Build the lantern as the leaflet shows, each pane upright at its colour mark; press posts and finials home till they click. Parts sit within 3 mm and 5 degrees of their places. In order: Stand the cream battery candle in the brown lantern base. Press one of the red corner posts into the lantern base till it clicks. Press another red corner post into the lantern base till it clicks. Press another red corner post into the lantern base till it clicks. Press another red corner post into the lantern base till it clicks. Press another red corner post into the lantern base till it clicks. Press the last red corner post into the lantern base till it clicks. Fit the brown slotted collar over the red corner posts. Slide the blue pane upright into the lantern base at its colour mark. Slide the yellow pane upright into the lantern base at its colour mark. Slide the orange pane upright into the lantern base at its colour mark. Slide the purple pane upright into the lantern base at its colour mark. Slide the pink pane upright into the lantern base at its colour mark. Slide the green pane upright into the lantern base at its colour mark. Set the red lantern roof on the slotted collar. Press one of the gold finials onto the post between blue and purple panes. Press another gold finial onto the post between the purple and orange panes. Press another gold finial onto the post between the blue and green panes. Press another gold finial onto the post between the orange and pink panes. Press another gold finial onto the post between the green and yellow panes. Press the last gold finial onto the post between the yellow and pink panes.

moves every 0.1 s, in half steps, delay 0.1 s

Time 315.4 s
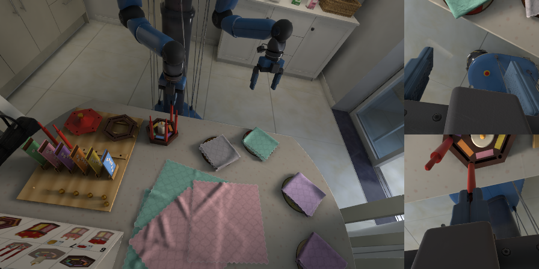C554 R491650397500600500401500516005e444599461 L590632417504597474401500484094e540598492

R500502500
R500508500
R500512500
R500514500
R498516501
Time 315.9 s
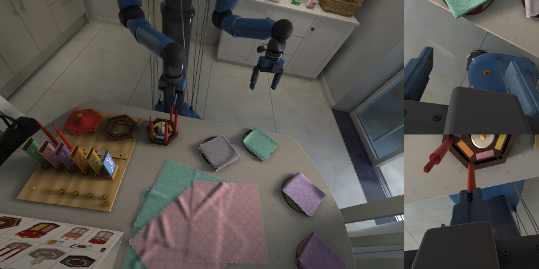C554 R491652397500600500401500516005e444599461 L590632417504597474401500484094e540598492

R500518500
R500518500
R499526503
R499526503
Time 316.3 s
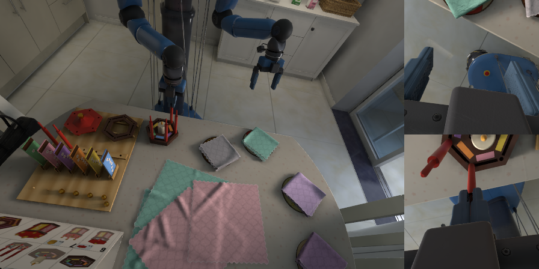C554 R491654397500600499401500516005e444598461 L590632417504597474401500484094e540598493

hold
hold
R498510501
R498500501502500499512
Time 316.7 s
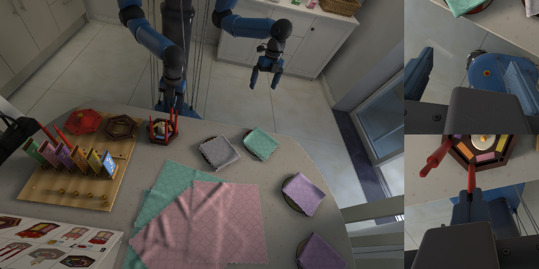C554 R491654397500600499401500516005e444598461 L589632417504597474401500484094e540598493

R501498502
R501498502
hold
hold
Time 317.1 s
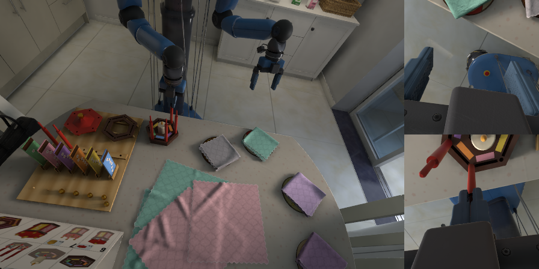C554 R491654397500600499401500516009e444599462 L590632417504597474401500484094e540598492

hold
R500496500
R499476498
R500456500
